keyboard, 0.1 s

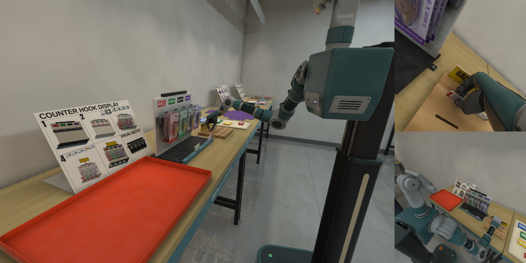R 103 360 1295, -4 100 2, -91 -5 41, 0, tips 15 40 124, 24 53 125, 7 53 125, -10 40 62, -21 40 56. Base. Camera 400, 1 28 96, 100 -2 0

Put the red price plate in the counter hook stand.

> r1 middle 0 -1 0 ring 0 0 -1 little 0 0 -1
